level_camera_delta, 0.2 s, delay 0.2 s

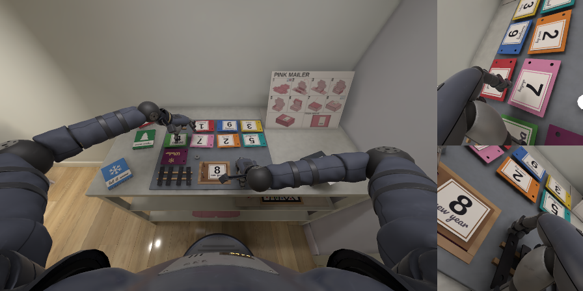R 96 588 289, 0 100 1, -6 -1 100, 87, tips 15 -4 124, 23 98 125, 6 98 125, -10 40 60, -21 40 54. L -159 526 474, 1 100 1, -71 1 -71, 94, tips 15 8 124, 23 -99 126, 6 -102 125, -10 -40 66, -21 -39 60. Base. Head 0 52. Camera 615, 0 79 61, 100 0 0

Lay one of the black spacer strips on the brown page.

R466457505500501500485t500507501i500497501m500497500r500501499l500500499 L500500500500500500501t500500500i501497499m500500500r500500500l500500500 B500500500 E500499
